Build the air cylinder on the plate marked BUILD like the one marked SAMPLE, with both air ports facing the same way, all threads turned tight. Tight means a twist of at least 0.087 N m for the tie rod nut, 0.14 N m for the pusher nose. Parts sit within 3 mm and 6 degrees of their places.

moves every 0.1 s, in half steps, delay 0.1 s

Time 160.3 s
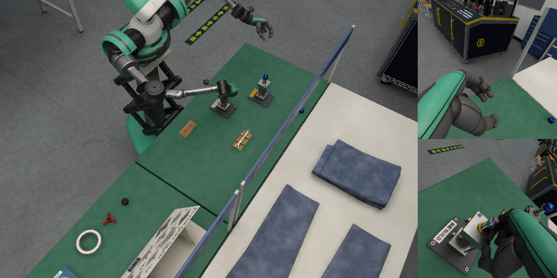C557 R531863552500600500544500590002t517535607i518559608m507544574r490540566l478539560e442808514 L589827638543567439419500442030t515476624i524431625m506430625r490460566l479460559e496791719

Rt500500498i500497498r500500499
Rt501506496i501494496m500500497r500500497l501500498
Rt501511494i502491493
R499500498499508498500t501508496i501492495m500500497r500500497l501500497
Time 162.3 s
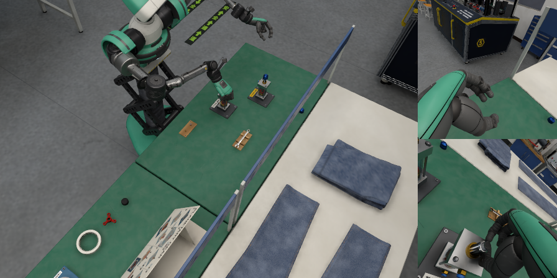C557 R529863551499600500572501430000t518536605i519555607m507545563r490543556l478541551e445801516 L589827638543567439419500442030t515476624i524431625m506430625r490460566l479460559e496791719

R499500498500502500500
hold
Rt501508496i502491495
Rt500503498i500497498
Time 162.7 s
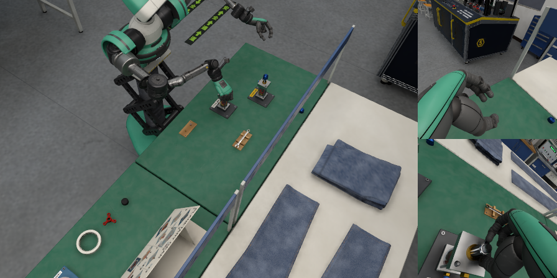C557 R529863551500600500570500428000t518536606i519555607m507545563r490543556l478541551e446801517 L589827638543567439419500442030t515476624i524431625m506430625r490460566l479460559e496791719

R499496498500496500500t500499500i499500500
R502492499500474500500t500499500i499501500
R503490501500448500500t500498500i500502500e469488471
R501490502500428500500t500498500i500502500e461488464
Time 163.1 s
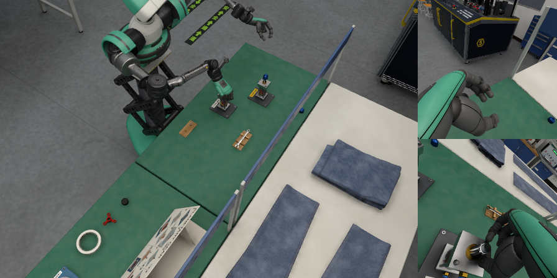C557 R530862551499600500579500438001t518535606i519556608m507545563r490543556l478541551e443800514 L589827638543567439419500442030t515476624i524431625m506430625r490460566l479460559e496791719

R501494502503418501500t500496502i499504500e457492464
R502498504503410501500t500498500i499505500m500499505r500499502l501498502
R504496503502406499500t500499500m500498507r500498506l501498505
R503500501502410499500m500498508r500499505l500499504e482496487
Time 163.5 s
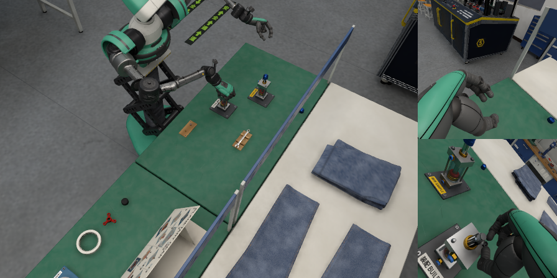C557 R530861552499600499599501487006t518531607i518560608m507545564r490543556l478541551e436799508 L589826638543567439419500442030t515476624i524431625m506430625r490460566l479460559e496791719

R503498501502418499500i500501500m499500506r500499503l500499503
R503498501502420499500m499501504r500500502l500500502
R501502502502418499500m500500502r500500502
R501506502502418499500m500500502r500500502l500500502
